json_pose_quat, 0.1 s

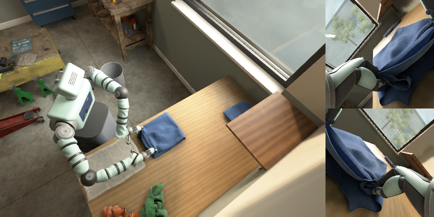R 621 -167 36, 24 22 -94, 70 64 33, 0, tips 13 31 105, 18 44 106, 3 45 106. L 493 -22 35, 24 22 -94, -70 -64 -33, 0, tips 12 -33 104, 19 -41 105, 4 -43 104. Base. Camera 715 -500 1342, -6 48 -88, 98 17 3
{"right": {"position": [0.621, -0.167, 0.036], "rotation": [0.068, 0.399, 0.902, 0.152], "gripper": 0.000, "thumb": [0.013, 0.031, 0.105], "index": [0.018, 0.044, 0.106], "middle": [0.003, 0.045, 0.106]}, "left": {"position": [0.493, -0.022, 0.035], "rotation": [0.154, -0.902, 0.398, -0.067], "gripper": 0.000, "thumb": [0.012, -0.033, 0.104], "index": [0.019, -0.041, 0.105], "middle": [0.004, -0.043, 0.104]}, "base": [0.000, 0.000, 0.000]}

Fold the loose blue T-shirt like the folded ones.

{"right": {"position": [0.623, -0.165, 0.032], "rotation": [0.078, 0.397, 0.897, 0.175], "thumb": [0.020, 0.075, 0.076], "index": [0.015, 0.014, 0.087], "middle": [0.004, 0.028, 0.096]}, "left": {"position": [0.494, -0.021, 0.031], "rotation": [0.172, -0.899, 0.396, -0.077], "thumb": [0.020, -0.072, 0.077], "index": [0.013, -0.012, 0.086], "middle": [0.004, -0.032, 0.097]}}
